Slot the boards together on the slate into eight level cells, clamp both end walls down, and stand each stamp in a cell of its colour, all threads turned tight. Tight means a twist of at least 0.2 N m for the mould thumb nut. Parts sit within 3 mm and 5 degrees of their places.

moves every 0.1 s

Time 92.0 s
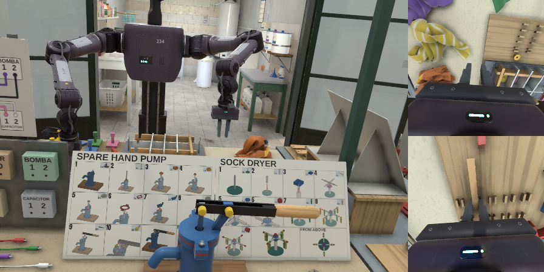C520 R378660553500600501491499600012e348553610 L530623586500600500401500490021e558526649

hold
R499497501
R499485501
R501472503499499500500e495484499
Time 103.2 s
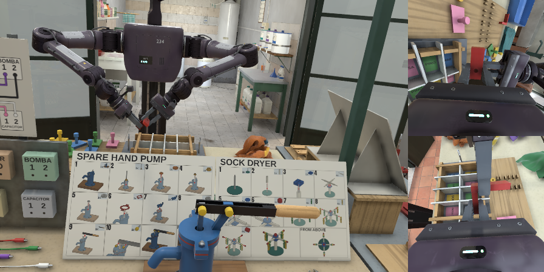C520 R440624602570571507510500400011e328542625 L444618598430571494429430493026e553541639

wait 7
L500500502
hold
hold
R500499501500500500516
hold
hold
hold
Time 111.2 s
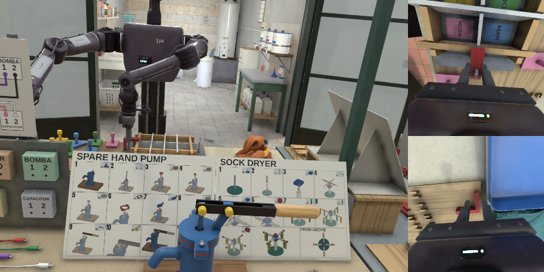C520 R336654544500600500400500490027e345550612 L422650618500600500510500400026e487545612

hold
hold
hold
hold
hold
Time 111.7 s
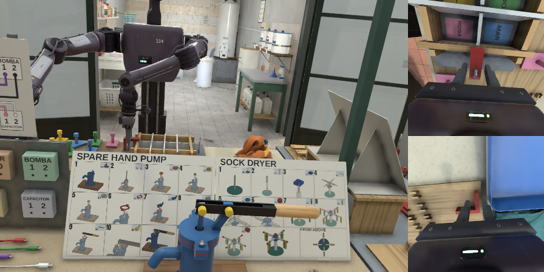C520 R336654544500600500400500490027e345550612 L422650618500600500510500400041e486545612

R501509502
R501520502
R500523503
R500519502500500501473
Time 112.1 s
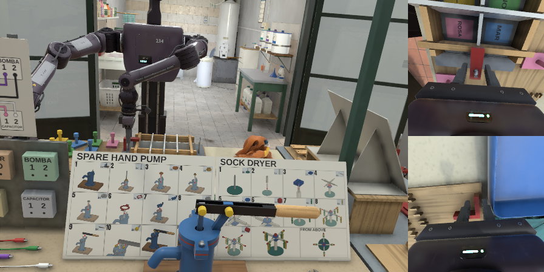C520 R335661544501600500400501490027e349555610 L422650618500600500510500400041e486545612

R501510503
R501502503
hold
hold
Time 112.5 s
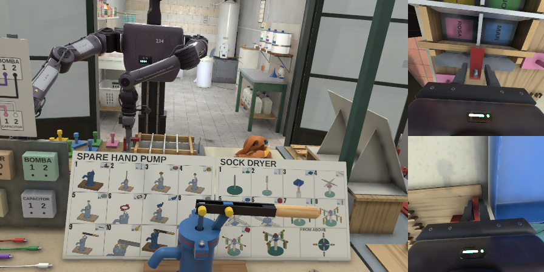C520 R335664544500600500400500490012e352558610 L422650618500600500510500400041e486545612

hold
R502496504
R506485506500501499500
R513473510500504498500
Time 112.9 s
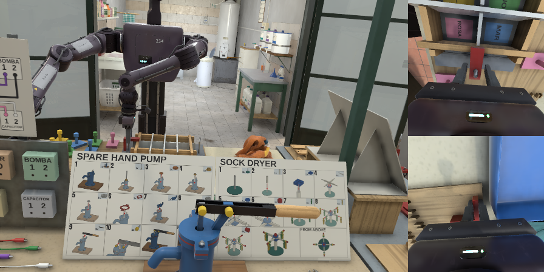C520 R336662544500600500400500491011e349556611 L422650618500600500510500400041e486545612

R529471521501513494500
R545476531503521490500
R553479534504523488500
R555482535506524488500 L501497501
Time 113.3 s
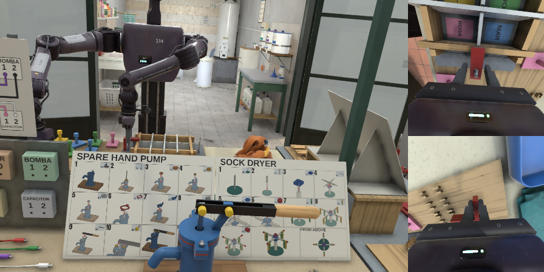C520 R350652552511599500401511513011e333548620 L422650618500600500510500400041e486545612

R555483535507524488500 L501486500
R555483535508523488500e486501513 L503473500499502501500
R555483535509522489500e490501511 L512463497498511505500
R556483535510522489500e492504510 L521460493497522511500
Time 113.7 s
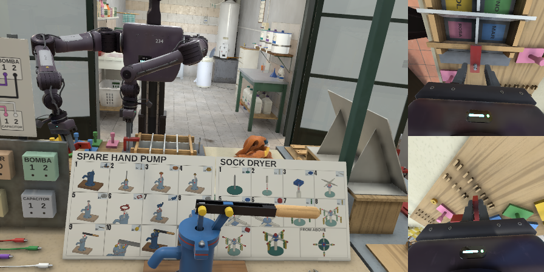C520 R377644568530595503418525552011e326548628 L424640617497600499502499400041e493538612

R557482535511522489500e493506510 L529462489495531515500
R557482534512522489500e495507508 L534465487492537517500
R555483535513521489500e497506505 L536466487488539518500
R554483535514521489500 L536466487485539518500
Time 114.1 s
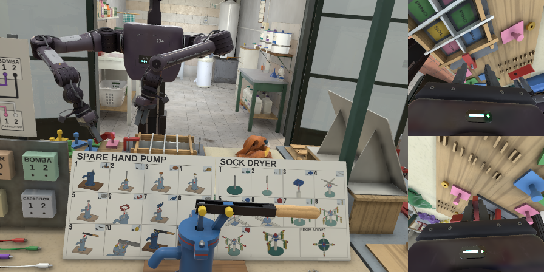C520 R402636581547588505444525579011e323550632 L438624611471596496454482413041e526527619

R554482535514520489500 L535465487482538518500
R553482534515520489500 L535465486480536517500e559497556
R553482534516519490500 L535466486477533516500e547499557
R550483532516517490500 L531470487476531515500e537506551
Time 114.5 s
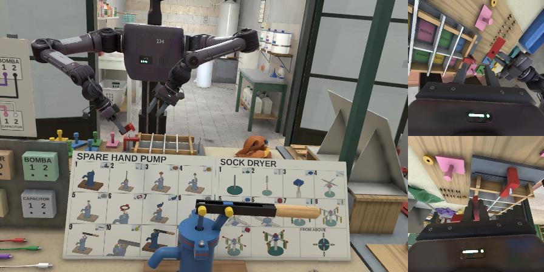C520 R423630593561579506472515595011e323555633 L451610604446584494428450452041e554525643

R540486525513513492500 L517485489479524512500e519511529
R527490518509509494500 L500501489484516509500
R513494509505505497500 L488512492492509505500
L483515496
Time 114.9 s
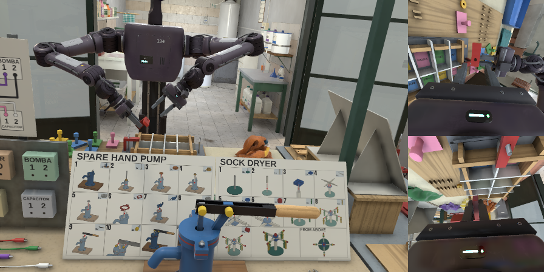C520 R440624602570571507490500600011e325558631 L455607599429571493430429493041e559529648

L488510500
L496503502
hold
hold
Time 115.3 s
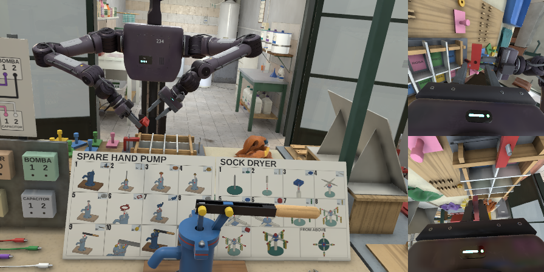C520 R439624602570571507490500600011e325558631 L452609599430571493430429493041e558530646

hold
hold
R499500500 L499500500
R499500499 L499500500
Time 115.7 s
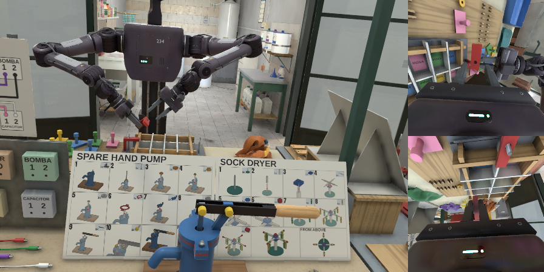C520 R439624602570571507490500600011e325558631 L452609599430571493430429493041e558530646

R499500500
hold
hold
L494505501
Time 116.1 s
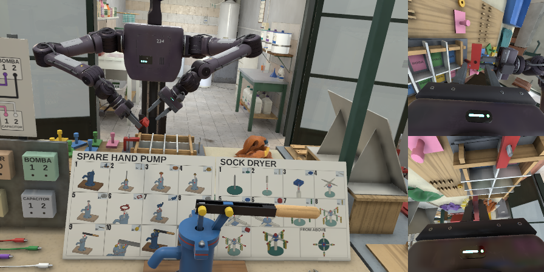C520 R439624602570571507490500600011e325558631 L452610598430571493430429493041e557530645

L489511500
L486514499
L485515499
L487513500500501501500
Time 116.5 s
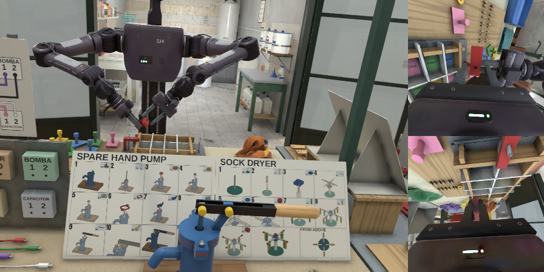C520 R439625602570571507490500600011e325558631 L445616598429571494430429493041e553533639

L490510501
L495505501
L499501501
hold
L500499502500500500460
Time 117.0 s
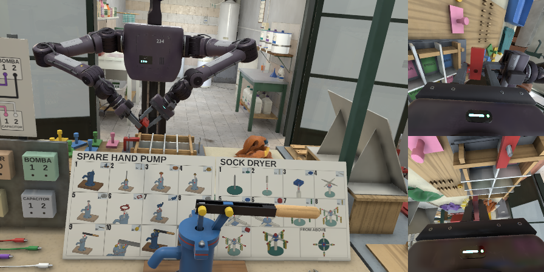C520 R439624602570571507490500600011e325558631 L443618598429570494430429493041e551535637

hold
hold
hold
hold
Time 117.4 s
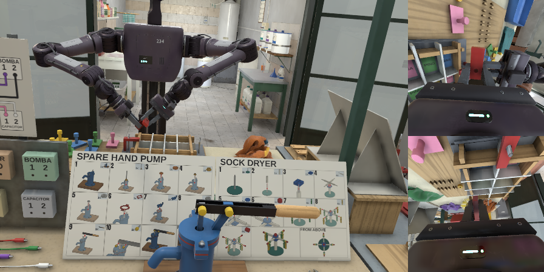C520 R439624602570571507490500600011e325558631 L443618598429570494430429493026e551535637

L500499501
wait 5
L500499502
hold
hold
hold
R500500501500500500516
hold
hold
hold
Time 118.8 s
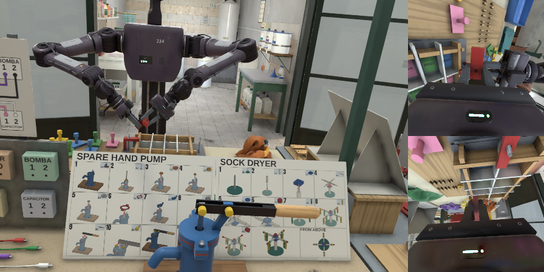C520 R439624602570571507490500600011e325558631 L443618598429570494430429493026e551535637

hold
hold
hold
hold
R496494500
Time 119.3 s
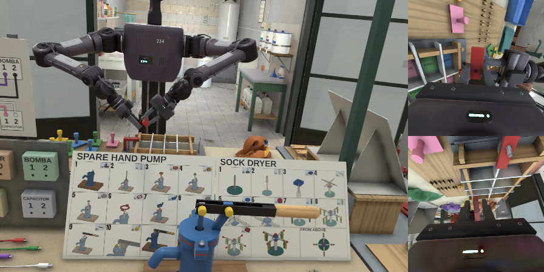C520 R439625602570571507490500600027e325558631 L443618598429570494430429493026e551535637

R487485499
R473482494499500503500 L507500504496503497500
R459485486499500509500 L520501510491510492500e502487506
R450493479498500514500 L533501515486518486500e505481511
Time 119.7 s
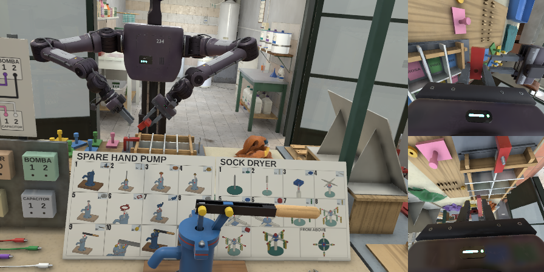C520 R428618599566575506491500600027e321552636 L447619600432574494426432503026e553532639

R447501474497500518500 L545502520482526481500e510484518
R447505472498499520500 L552503522482531479500e512491521
R447506470498499520500 L555503523483533478500e511493521
R446506470497500521500 L555503523486535478500e510496519
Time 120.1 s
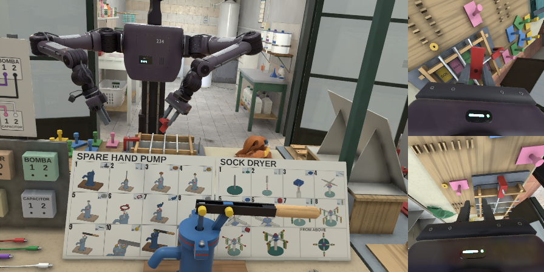C520 R403620587543590504490500600027e320547635 L469620607454589496423463553026e558527648

R445506472497500521500e509488486 L554503523489536478500e508499516
R446505472497500521500e510481485 L554502524491537478500e507500515
R447504472497500520500e512476485 L555501524494538479500
R453503476497500518500e513480486 L551505522497536481500
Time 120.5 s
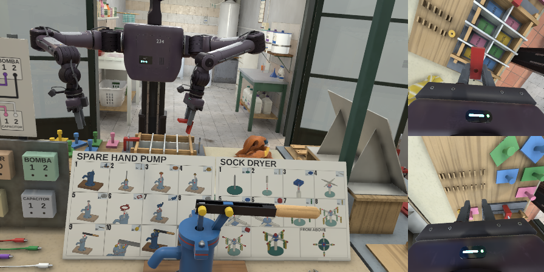C520 R379622576514599502491500600027e324540630 L493621616483598499458494591026e563526656

R465502482498500514500e511484488 L543513518499532483500
R478502489499500509500e509489491 L531519513500522487500e500506496
R490500495 L515522507500510494500e500513494
L505518503e500513496
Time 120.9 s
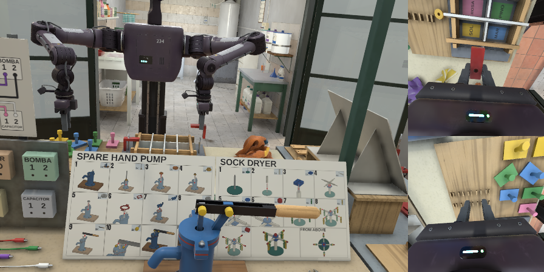C520 R369623570500600500491500600027e326535627 L507629621500600500490500600026e563529657

L501508502e500508498
Le500502499
L500499502500500500500
hold
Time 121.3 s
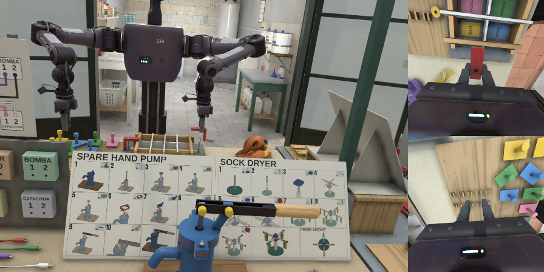C520 R369623570500600500491500600027e326535627 L507631621500600500490500600026e564530657

hold
hold
R501499502
R501499502
hold
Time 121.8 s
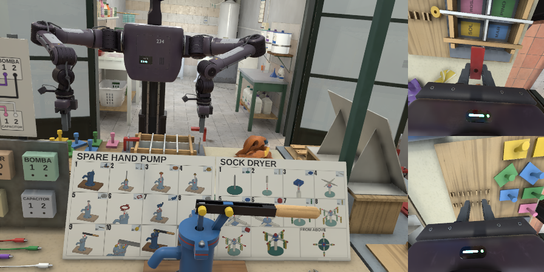C520 R369623570500600500491500600027e326535627 L507631621500600500490500600026e564530657

hold
L498504505e500505498
L497510509e501512499
L498513512e501512500
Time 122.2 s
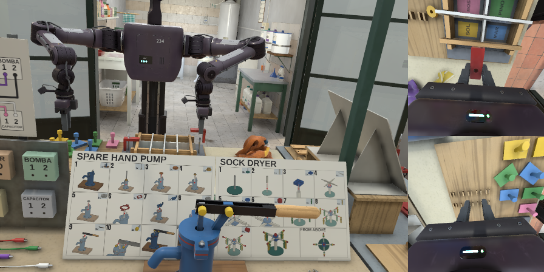C520 R369623570500600500491500600027e326535627 L507634623500600500490500600026e564533657

L499513511e501510501
L499512508
L500511505
L500508502e500508498
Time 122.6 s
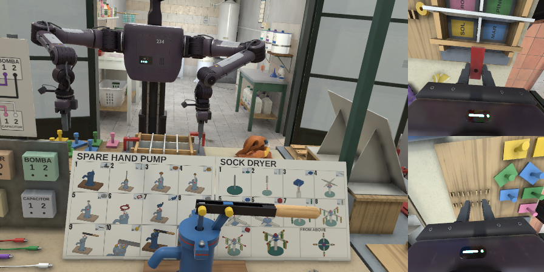C520 R369623570500600500491500600027e326535627 L506640626500600500490500600026e564537657

L500506501e500508498
L500504501e500505498
L500504501e499503498
L500504501
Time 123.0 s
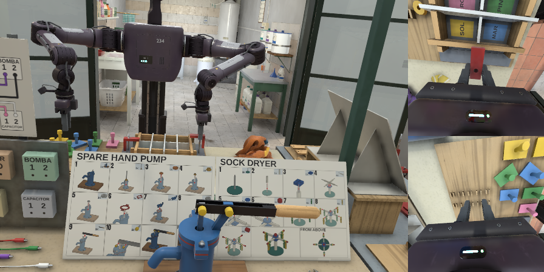C520 R369623570500600500491500600027e326535627 L506642626500600500490500600026e564539657

L500505501
hold
hold
hold
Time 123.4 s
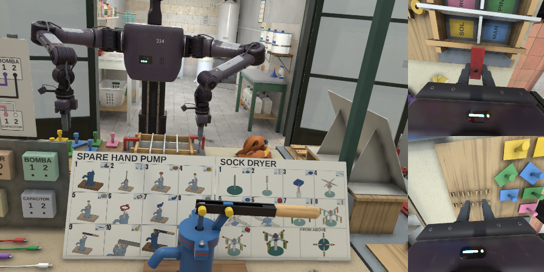C520 R369623570500600500491500600027e326535627 L506643626500600500490500600026e564540656

L500505501
L500511501
L500512501
L500509501
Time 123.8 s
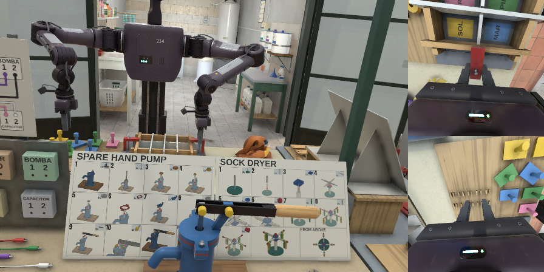C520 R369623570500600500491500600027e326535627 L506648626500600500490500600026e564541655

L500506501e501507500
L500504502e500507501
L500502502e500506501
L500501500500500500515e499503498
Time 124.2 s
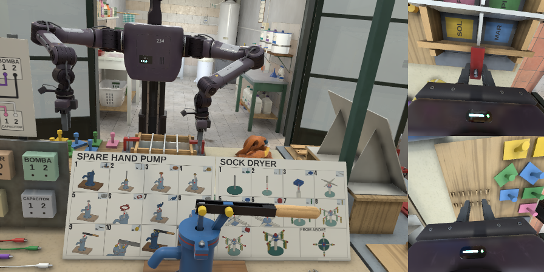C520 R369623570500600500491500600027e326535627 L506650626500600500490500600026e564544656

L500501501e500501498
Le499499497
hold
hold
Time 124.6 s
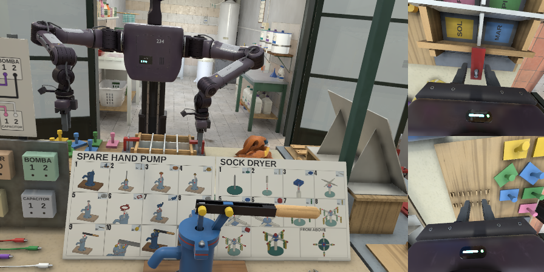C520 R369623570500600500491500600027e326535627 L506650626500600500490500600041e564544655

hold
hold
L500485501
L500470500500499500500
L497462494500496500500
